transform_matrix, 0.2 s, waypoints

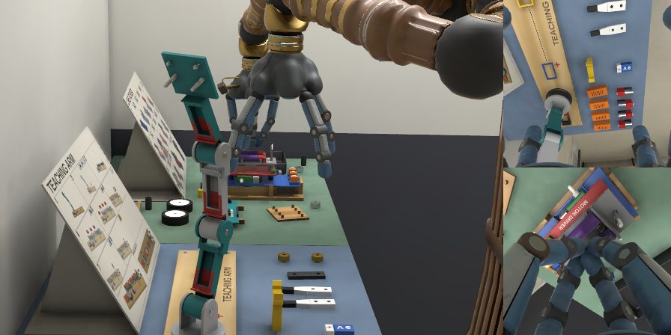R 547 -353 150, 0 0 -100, 5 -100 0, 1, tips 0 -17 179, 14 0 183, 0 3 178, -14 1 183. L 480 332 287, 0 0 -100, -78 -63 0, 195, tips 0 110 179, 110 0 179, 0 -110 179, -110 0 179. Base. Camera 506 1751 652, 2 -96 -27, -100 -2 2
right matrix: 0.999 0.046 0.001 0.547 0.046 -0.999 0.000 -0.353 0.001 0.000 -1.000 0.150; gripper: 0.001; thumb: 0.000 -0.017 0.179; index: 0.014 0.000 0.183; middle: 0.000 0.003 0.178; ring: -0.014 0.001 0.183
left matrix: 0.627 -0.779 0.000 0.480 -0.779 -0.627 -0.004 0.332 0.003 0.002 -1.000 0.287; gripper: 0.195; thumb: 0.000 0.110 0.179; index: 0.110 0.000 0.179; middle: 0.000 -0.110 0.179; ring: -0.110 0.000 0.179
base: 0.000 0.000 0.000

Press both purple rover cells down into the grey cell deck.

right matrix: 0.999 0.046 0.002 0.547 0.046 -0.999 0.000 -0.353 0.002 0.000 -1.000 0.150; gripper: 0.000; thumb: 0.000 -0.012 0.179; index: 0.006 0.000 0.179; middle: 0.000 0.006 0.179; ring: -0.006 0.000 0.179
left matrix: 0.627 -0.779 0.001 0.480 -0.779 -0.627 -0.004 0.333 0.004 0.002 -1.000 0.287
